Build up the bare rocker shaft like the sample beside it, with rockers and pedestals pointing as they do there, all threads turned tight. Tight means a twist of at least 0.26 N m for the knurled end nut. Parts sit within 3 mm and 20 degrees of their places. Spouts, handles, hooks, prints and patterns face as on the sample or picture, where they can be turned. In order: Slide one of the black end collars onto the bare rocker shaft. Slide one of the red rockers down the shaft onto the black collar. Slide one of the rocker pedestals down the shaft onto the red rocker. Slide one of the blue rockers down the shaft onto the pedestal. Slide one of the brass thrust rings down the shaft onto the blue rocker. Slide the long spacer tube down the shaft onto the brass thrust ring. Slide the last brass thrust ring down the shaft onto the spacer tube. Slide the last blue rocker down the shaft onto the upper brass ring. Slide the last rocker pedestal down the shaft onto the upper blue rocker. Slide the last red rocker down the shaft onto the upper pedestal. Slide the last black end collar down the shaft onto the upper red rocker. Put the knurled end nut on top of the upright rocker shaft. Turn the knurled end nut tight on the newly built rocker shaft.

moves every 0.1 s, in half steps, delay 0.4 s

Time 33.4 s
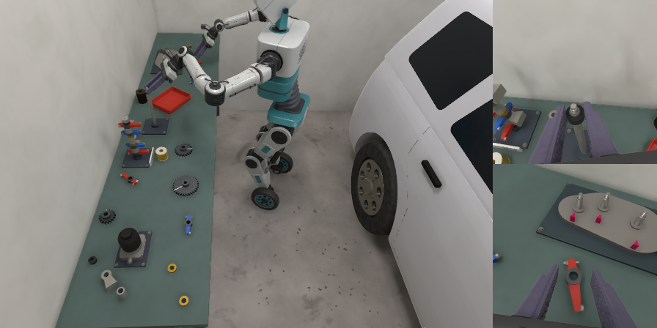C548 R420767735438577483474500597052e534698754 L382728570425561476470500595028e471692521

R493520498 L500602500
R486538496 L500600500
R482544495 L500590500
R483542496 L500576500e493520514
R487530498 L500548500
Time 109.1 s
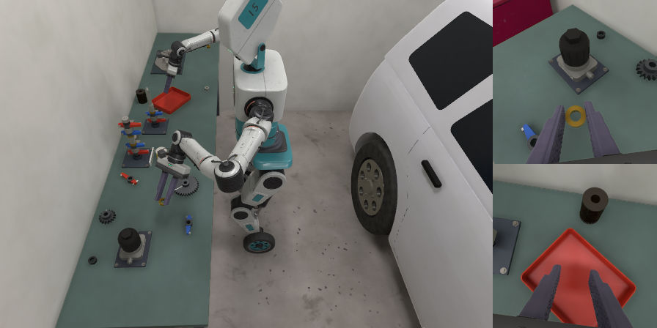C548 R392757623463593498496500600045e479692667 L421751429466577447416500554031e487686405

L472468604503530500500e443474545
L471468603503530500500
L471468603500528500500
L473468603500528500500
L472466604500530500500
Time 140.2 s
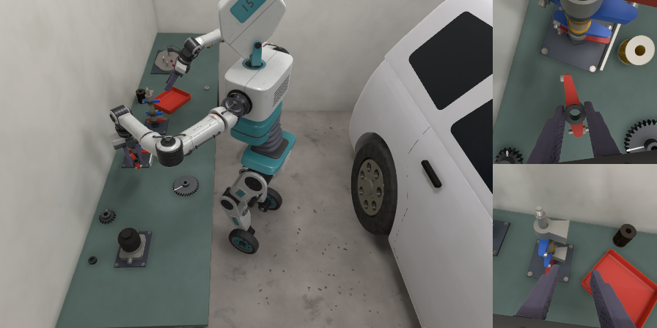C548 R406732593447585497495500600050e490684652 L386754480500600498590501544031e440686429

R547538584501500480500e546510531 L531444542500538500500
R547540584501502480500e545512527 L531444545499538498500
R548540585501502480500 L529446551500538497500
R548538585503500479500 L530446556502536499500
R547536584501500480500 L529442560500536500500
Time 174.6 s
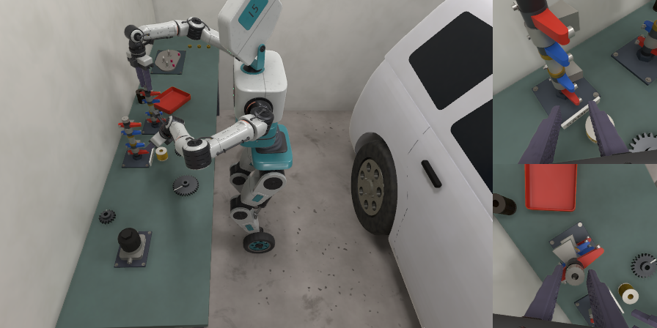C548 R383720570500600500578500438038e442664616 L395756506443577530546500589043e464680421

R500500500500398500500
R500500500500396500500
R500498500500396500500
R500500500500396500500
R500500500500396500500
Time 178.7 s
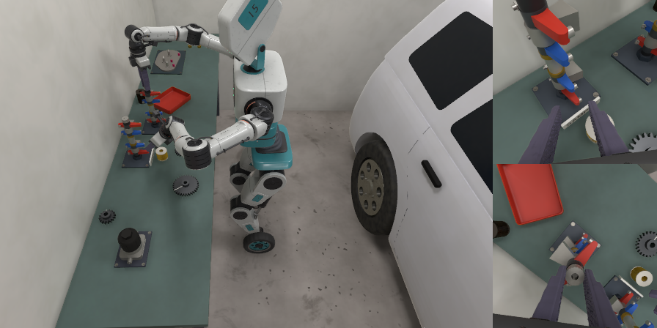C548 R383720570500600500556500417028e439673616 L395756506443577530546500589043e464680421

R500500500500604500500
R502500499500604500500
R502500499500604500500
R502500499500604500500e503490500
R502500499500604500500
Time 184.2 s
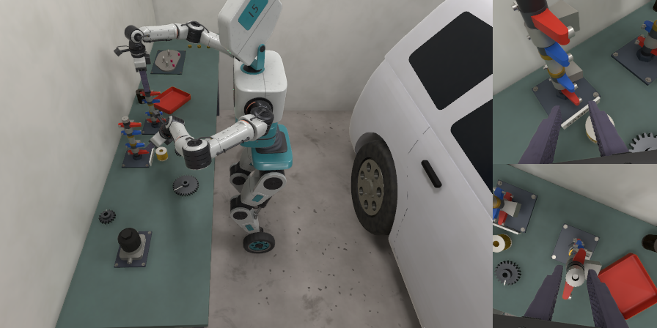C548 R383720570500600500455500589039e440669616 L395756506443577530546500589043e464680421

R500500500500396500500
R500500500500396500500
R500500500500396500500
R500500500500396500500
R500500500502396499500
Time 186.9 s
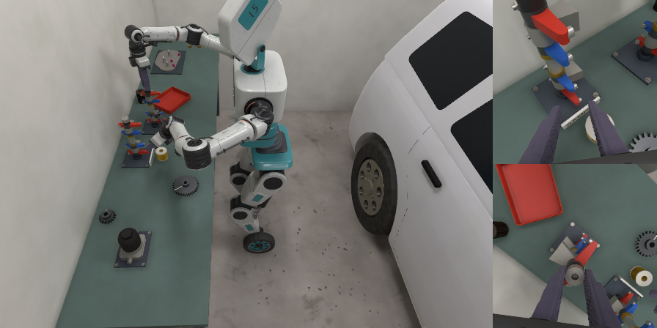C548 R383720570500600500550500413028e439673616 L395756506443577530546500589043e464680421

R500502500500604500500
R500502500500604500500
R502502499500604500500
R500502497500604500500
R500502497500604500500
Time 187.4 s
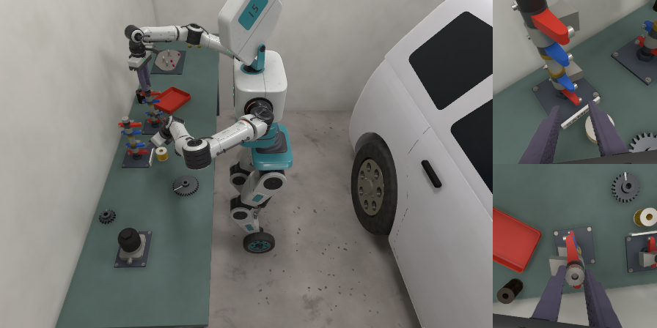C548 R383720570500600500458500409028e440671616 L395756506443577530546500589043e464680421

R500502497500604500500
R500502497500604500500
R500502497500604500500
R500502497500604500500
R499502498500604500500
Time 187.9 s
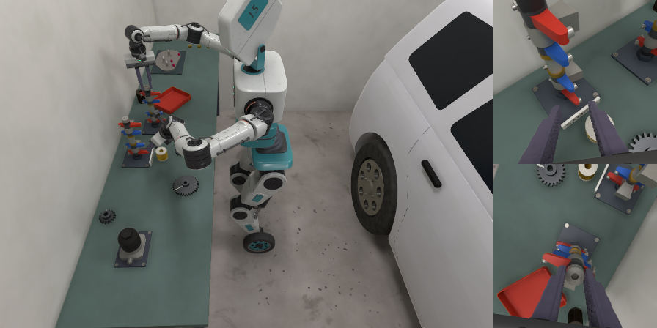C548 R383720570500600500401500486028e440670616 L395756506443577530546500589043e464680421

R499502498500604500500
R499502498500606500500
R499502498500606500500
R499502498500604500500
R499502498500604500500
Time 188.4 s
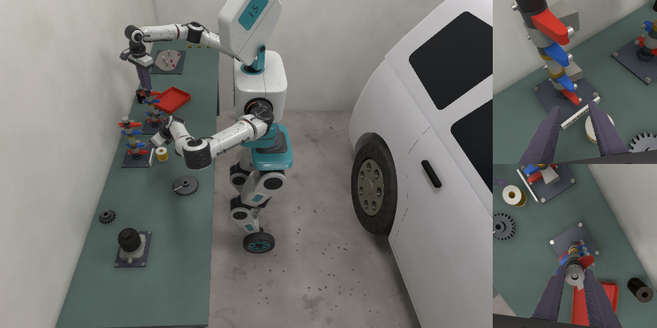C548 R384720570500600500435500576028e440670616 L395756506443577530546500589043e464680421

R499502498500604500500
R499502498500604500500
R499502498500604500500
R499502498500604500500e503490500
R497502500500604500500
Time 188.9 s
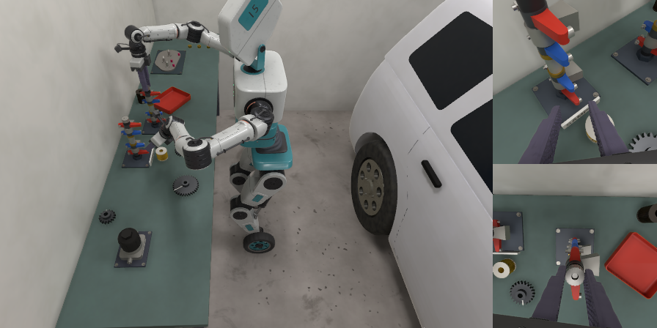C548 R384720570500600500529500596028e440669616 L395756506443577530546500589043e464680421

R497502500500604500500
R497502500501604502500
R499502498500604500500
R499502498500606500500
R500502500500598500500
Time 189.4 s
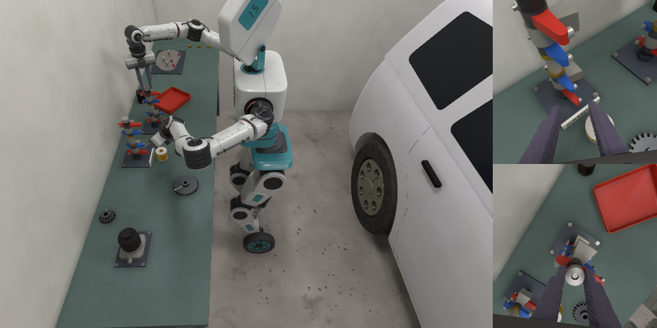C548 R384720570500600500596500528028e441667616 L395756506443577530546500589043e464680421

R500500500500560500500
hold
hold
hold
R500500500500500500510
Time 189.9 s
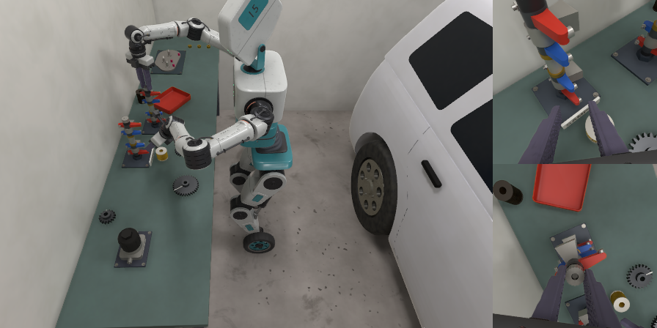C548 R383720570500600500580500440028e441665616 L395756506443577530546500589043e464680421

hold
hold
hold
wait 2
R500500500500476500500
R500500500500434500500
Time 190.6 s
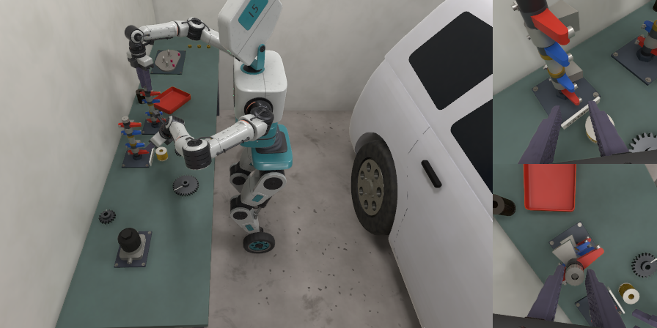C548 R383720570500600500577500437038e442665616 L395756506443577530546500589043e464680421

R500502500500406500500
R500500500500398500500
R500500500500396500500
R499500498500396500500
R499500498500396500500
R500500500501396502500
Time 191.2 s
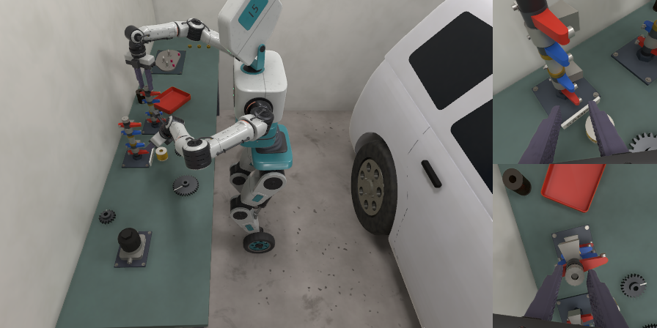C548 R383721570500600500599500484038e441667616 L395756506443577530546500589043e464680421

R500500500500396500500
R500500500500396500500
R500500500500396500500
R500500500500396500500
R500500500500396500500
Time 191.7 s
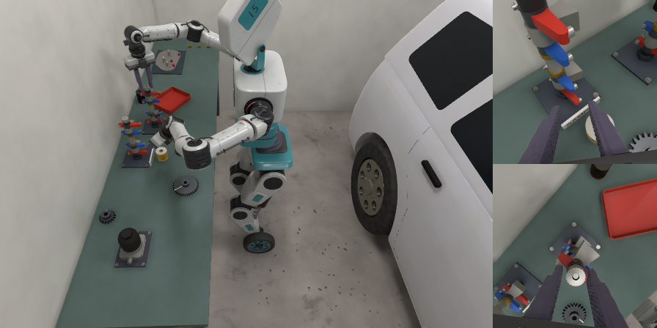C548 R383720570500600500567500574038e440668616 L395756506443577530546500589043e464680421

R500500500500394500500
R500500500500396500500
R500500500500396500500e501498502
R500500500499396498500
R500500500499396498500
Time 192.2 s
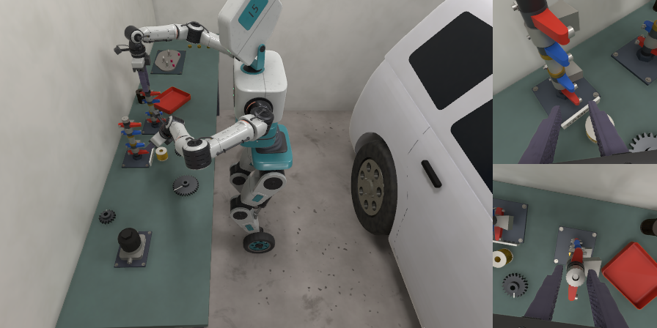C548 R383720570500600500473500596038e440670616 L395756506443577530546500589043e464680421

R500500500500396500500
R500500500500396500500
R500500500500396500500
R500502500500396500500
R501502502500396500500
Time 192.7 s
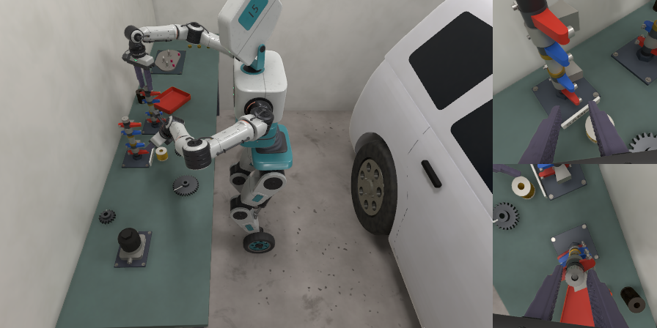C548 R383720570500600500405500530038e440671616 L395756506443577530546500589043e464680421

R501500502500396500500
R500498500500396500500
R500500500500396500500
R500500500500396500500
R498500501500396500500
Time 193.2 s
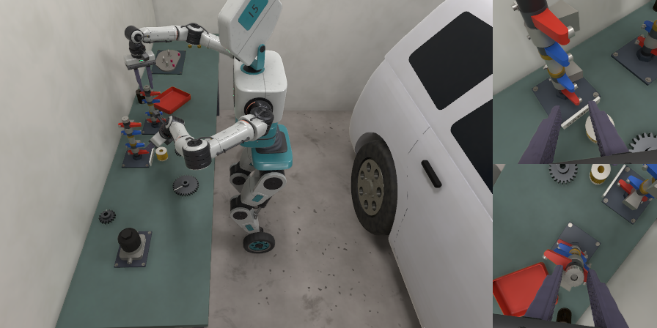C548 R383721570500600500423500436038e440672616 L395756506443577530546500589043e464680421

R498500501500396500500
R500500500500396500500
R500500497500420500500
R499500498501462502500
R500500500501490502500
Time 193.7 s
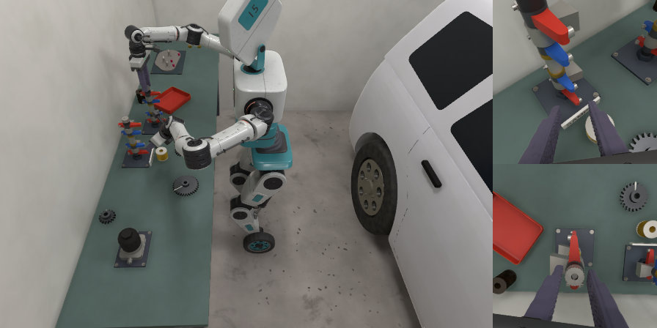C548 R383720570500600500512500401038e439673616 L395756506443577530546500589043e464680421

hold
R500500500500500500462
hold
hold
hold
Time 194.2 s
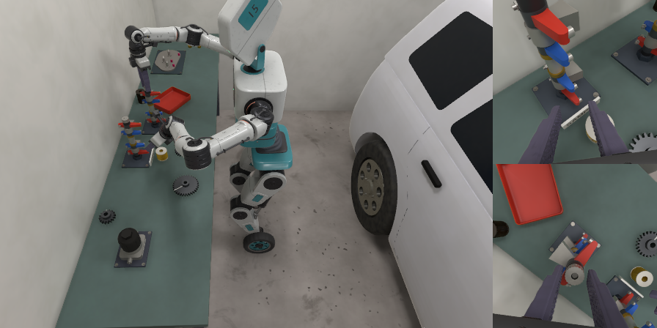C548 R383720570500600500556500417038e439673616 L395756506443577530546500589043e464680421

hold
R500500500
R500500500500524500500
R500500500500566500500
R500500500500596500500
R500500500500604500500
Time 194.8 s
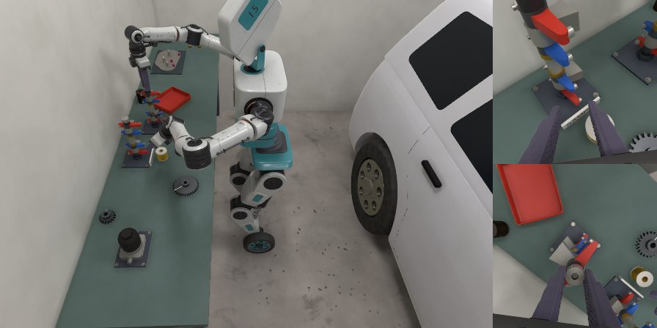C548 R383720570500600500556500417028e439673616 L395756506443577530546500589043e464680421

R502500499500604500500e504490502
R502500499500604500500
R502500499500604500500
R502500499500604500500
R502500499500604500500
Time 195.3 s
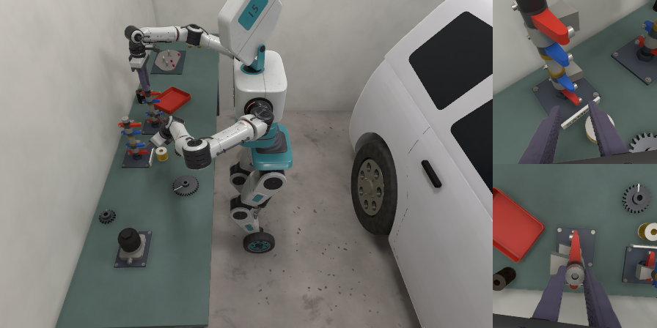C548 R383720570500600500476500403028e440672616 L395756506443577530546500589043e464680421

R500500497498604501500
R500500497498604501500
R500500497500604500500
R500500497500604500500
R500500497498604501500
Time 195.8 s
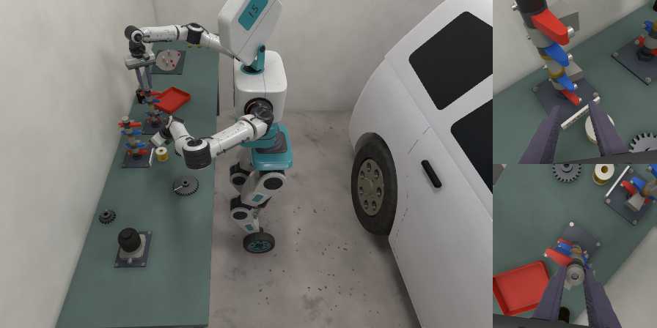C548 R383721570500600500405500468028e440671616 L395756506443577530546500589043e464680421

R499500496498604501500
R499500496500604500500
R497500497500604500500
R497500497501604502500
R497500497501604502500
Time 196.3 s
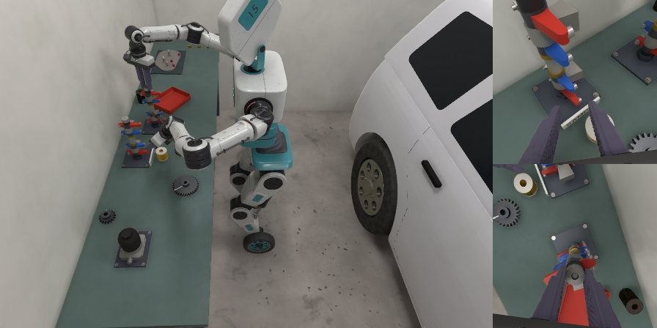C548 R384721570500600500421500562028e440670616 L395756506443577530546500589043e464680421

R497500497500604500500
R497500497501604502500
R496500498501606502500e503488497
R497500500500606500500
R497500500500604500500
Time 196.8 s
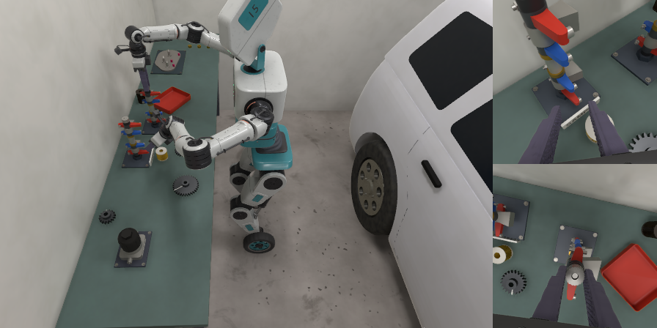C548 R384721570500600500509500600028e440670616 L395756506443577530546500589043e464680421

R497500500500604500500
R497500500500604500500
R497500500500604500500
R497500500500604500500
R498500501500606500500
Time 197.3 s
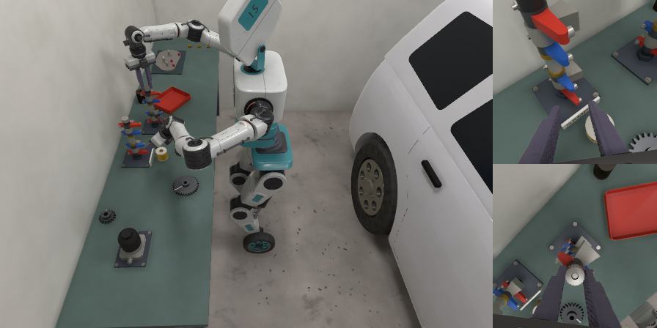C548 R384721570500600500589500546028e441668616 L395756506443577530546500589043e464680421

R498500501500606500500
R498500501500580500500
R500500500500538500500
hold
hold
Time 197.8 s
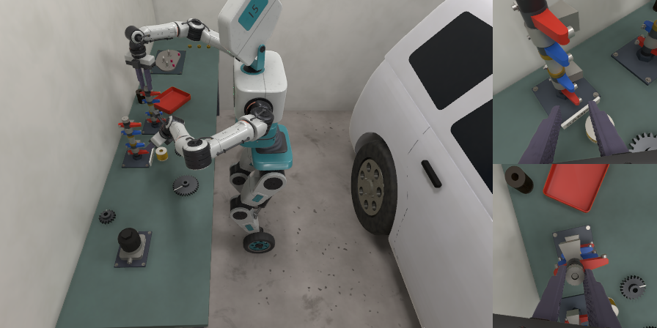C548 R383721570500600500587500450028e441666616 L395756506443577530546500589043e464680421

R500500500500500500511
hold
hold
hold
R500500500500492500500
R500500500500454500500
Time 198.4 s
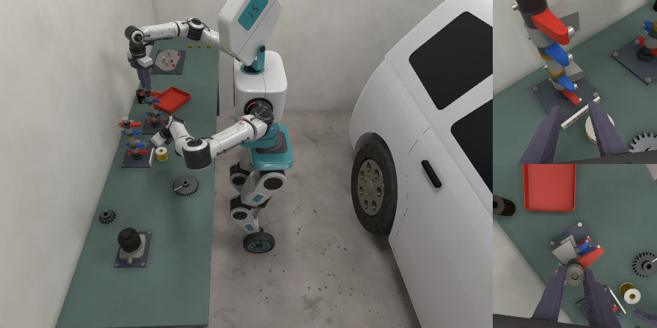C548 R383721570500600500577500436030e442666616 L395756506443577530546500589043e464680421

R500500500500412500500
R500500500500396500500
R500500500500394500500
R500502500500392500500
R500500500500392500500
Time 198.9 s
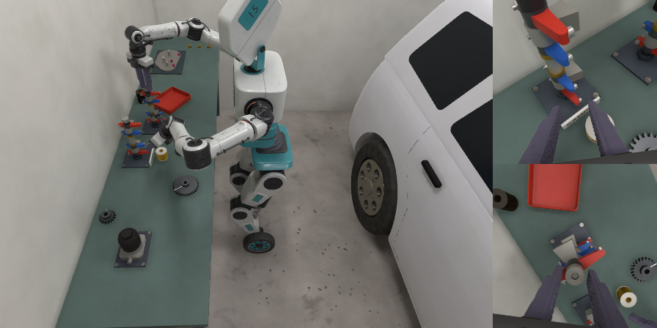C548 R383721570500600500590500457039e441666616 L395756506443577530546500589043e464680421

R498500501501392502500
R500500500501392502500e500498500
R502500499500392500500
R500500500500392500500
R500500500500392500500
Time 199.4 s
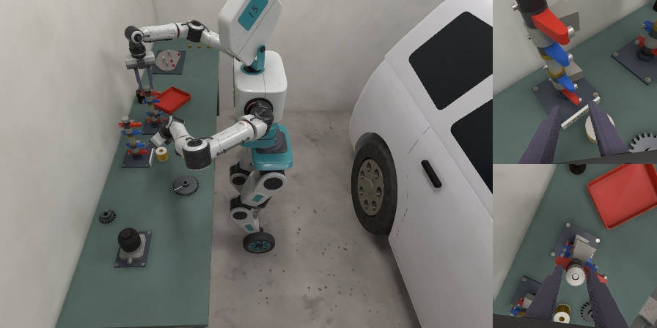C548 R383721570500600500584500555039e441669616 L395756506443577530546500589043e464680421

R500500500500392500500
R500500500500392500500
R500500500500392500500
R500500500500392500500
R500500500500400500500
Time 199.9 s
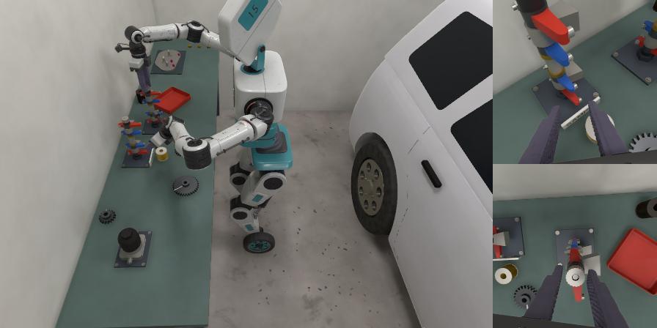C548 R383721570500600500496500600039e440669616 L395756506443577530546500589043e464680421

R500500500500438500500
hold
R500500500500498500500
R500500500500500500461
hold
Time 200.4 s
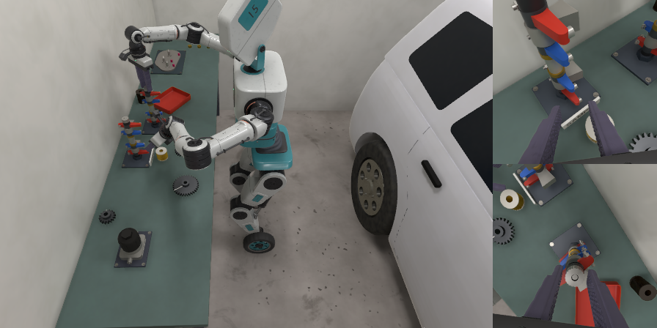C548 R383721570500600500416500554039e440671616 L395756506443577530546500589043e464680421

hold
hold
hold
hold
R500500500500508500500
R500500500500546500500
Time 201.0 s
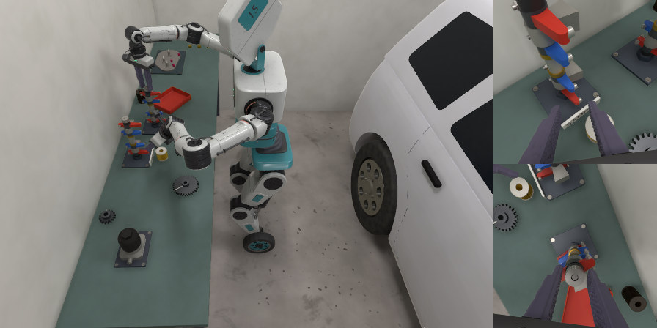C548 R383721570500600500414500550029e440671616 L395756506443577530546500589043e464680421

R500500500500586500500
R500500500500604500500
R500500500500608500500
R502500499500608500500
R502500499500608500500e503488500
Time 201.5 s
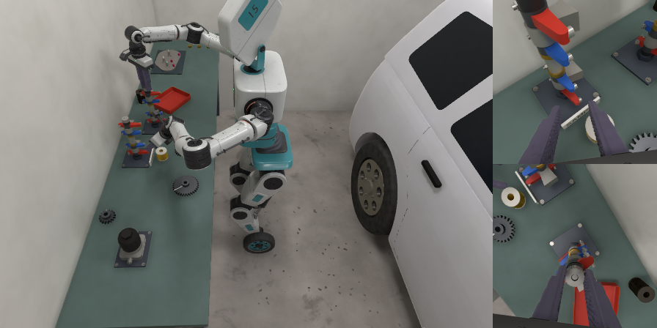C548 R383721570500600500436500576028e440671616 L395756506443577530546500589043e464680421

R502500499500608500500
R500500497500606500500
R500500497500606500500
R500500497500608500500
R500500497500608500500
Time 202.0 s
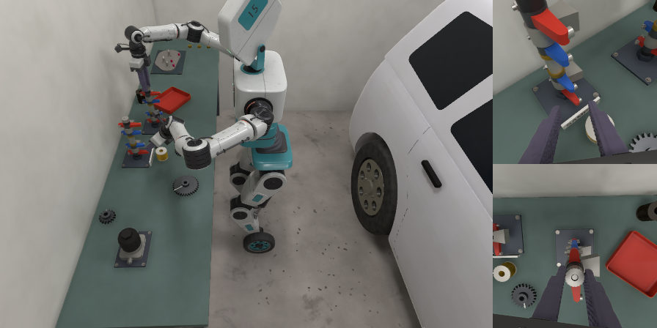C548 R383721570500600500533500594028e441668616 L395756506443577530546500589043e464680421

R500500497500608500500
R500500497500608500500
R499500496500608500500
R499500498500610500500
R498500501500606500500
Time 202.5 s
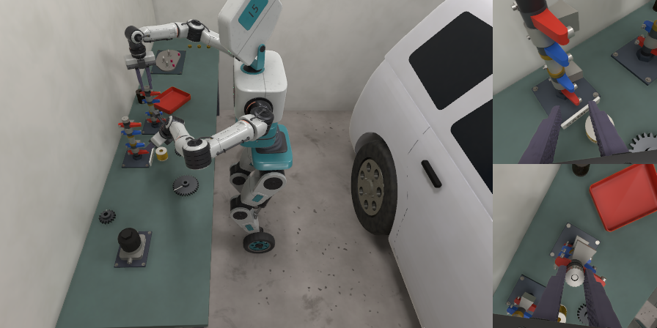C548 R383721570500600500598500521028e441667616 L395756506443577530546500589043e464680421

R500500503500566500500
R501500502500526500500
hold
hold
R501500502500504500517
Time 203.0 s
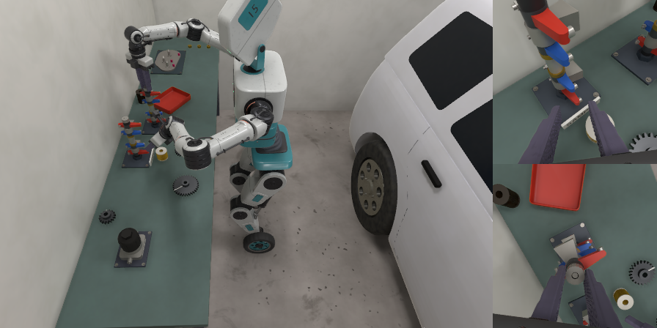C548 R383721570500600500580500440029e441666616 L395756506443577530546500589043e464680421

hold
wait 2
R500500500
hold
R499498498500500500535
R500480500
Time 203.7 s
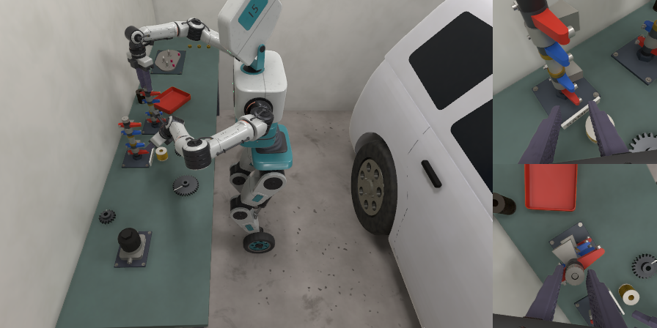C548 R383721570500600500578500437046e441666616 L395756506443577530546500589043e464680421

R504462502500498500500
R520454504500486500500
R538452507500470500500e521464524
R562458512500464500500e537450545
R580470518500464500500e546452558
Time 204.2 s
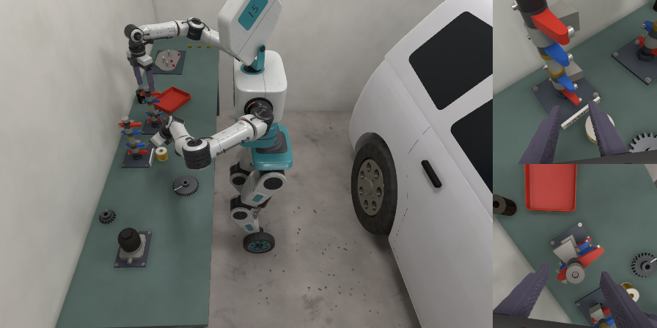C548 R384717570500600500578500437081e442664616 L395756506443577530546500589043e464680421

R588482521502464499500
R587490520500464497500
R570496516499468498500
R549498510499474498500
R525500504500484497500
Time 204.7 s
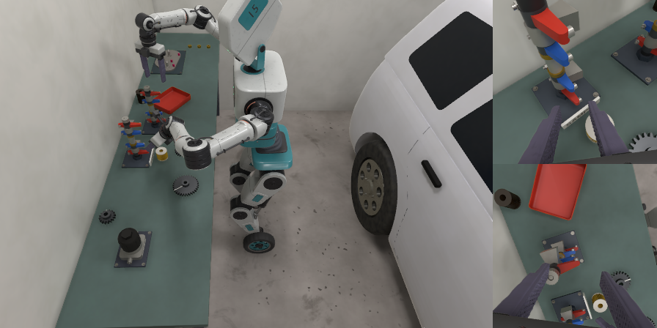C548 R401707574499600500594501465081e451654628 L395756506443577530547500589043e464680421

R508500501
hold
hold
hold
hold
